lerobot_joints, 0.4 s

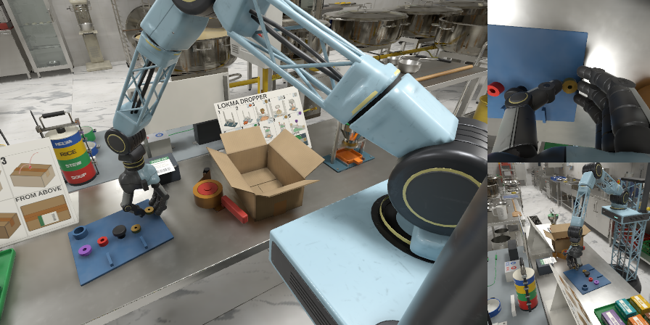R joints -25 56 12 91 -17 35 126, 664 401 841, 0 0 -100, 18 -98 0, 26, tips 0 -24 174, 30 22 177, 0 26 177, -30 21 177. Torso joints 589. Camera -86 406 1470, 74 -37 -56, -46 -89 -3
{"j1.pos": -25.5, "j2.pos": 55.9, "j3.pos": 11.6, "j4.pos": 91.2, "j5.pos": -16.8, "j6.pos": 34.6, "j7.pos": 125.9, "grip.pos": 17, "thumb_x.pos": 0.0, "thumb_y.pos": -23.7, "thumb_z.pos": 173.7, "index_x.pos": 30.3, "index_y.pos": 22.4, "index_z.pos": 176.5, "middle_x.pos": 0.0, "middle_y.pos": 25.7, "middle_z.pos": 177.3, "ring_x.pos": -30.3, "ring_y.pos": 21.4, "ring_z.pos": 176.5, "t1.pos": 589.4}

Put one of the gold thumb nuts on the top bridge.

{"j1.pos": -25.4, "j2.pos": 54.9, "j3.pos": 11.7, "j4.pos": 91.6, "j5.pos": -16.5, "j6.pos": 35.3, "j7.pos": 125.7, "grip.pos": 7, "thumb_x.pos": 0.0, "thumb_y.pos": -19.7, "thumb_z.pos": 172.6, "index_x.pos": 30.3, "index_y.pos": 19.9, "index_z.pos": 176.4, "middle_x.pos": 0.0, "middle_y.pos": 20.1, "middle_z.pos": 176.3, "ring_x.pos": -30.3, "ring_y.pos": 19.3, "ring_z.pos": 176.4, "t1.pos": 589.5}
